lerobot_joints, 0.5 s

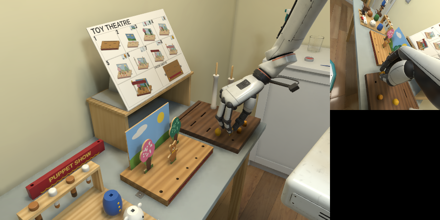R joints 33 29 127 -100 -54 42, 472 -91 72, 10 3 -99, 47 88 7, 4, tips 22 53 176, 33 80 177, 9 78 177, -14 60 80, -31 59 72. Torso joints 576. Base. Camera 73 630 610, 62 -60 -50, -70 -71 -2
{"j1.pos": 33.3, "j2.pos": 29.3, "j3.pos": 126.8, "j4.pos": -100.3, "j5.pos": -54.3, "j6.pos": 41.8, "grip.pos": 3, "thumb_x.pos": 21.5, "thumb_y.pos": 53.4, "thumb_z.pos": 176.2, "index_x.pos": 33.4, "index_y.pos": 79.8, "index_z.pos": 177.3, "middle_x.pos": 8.8, "middle_y.pos": 78.3, "middle_z.pos": 177.4, "ring_x.pos": -13.8, "ring_y.pos": 60.0, "ring_z.pos": 79.6, "little_x.pos": -31.1, "little_y.pos": 59.3, "little_z.pos": 72.1, "t1.pos": 576.1, "forward.pos": 0.0, "left.pos": 0.0, "turn_left.pos": 0.0}

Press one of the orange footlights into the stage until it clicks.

{"j1.pos": 17.4, "j2.pos": 26.2, "j3.pos": 133.3, "j4.pos": -88.7, "j5.pos": -48.6, "j6.pos": 37.3, "grip.pos": 0, "thumb_x.pos": 22.4, "thumb_y.pos": 66.4, "thumb_z.pos": 172.2, "index_x.pos": 32.4, "index_y.pos": 73.6, "index_z.pos": 175.8, "middle_x.pos": 8.8, "middle_y.pos": 72.3, "middle_z.pos": 175.4, "ring_x.pos": -14.9, "ring_y.pos": 61.7, "ring_z.pos": 78.8, "little_x.pos": -30.4, "little_y.pos": 58.8, "little_z.pos": 72.5, "t1.pos": 576.1, "forward.pos": 0.0, "left.pos": 0.0, "turn_left.pos": 0.0}
